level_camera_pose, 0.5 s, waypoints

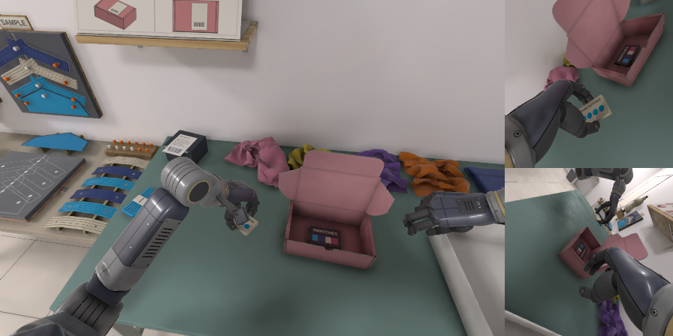R 395 497 334, -13 95 28, -98 -16 10, 31, tips 15 24 125, 24 70 125, 6 70 125, -10 41 65, -22 40 59. L -28 512 379, -1 100 0, -66 0 -75, 41, tips 15 -18 124, 24 -74 125, 7 -74 126, -10 -42 56, -22 -42 51. Base. Head 8 42. Camera 1421, 0 67 74, 100 0 0
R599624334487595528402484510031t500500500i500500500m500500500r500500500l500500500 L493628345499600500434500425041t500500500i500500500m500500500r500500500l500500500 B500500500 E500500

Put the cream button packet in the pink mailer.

Ri500501500l500500499 L544629347499600501472501404026t501486498i500507499m500507498l501501501
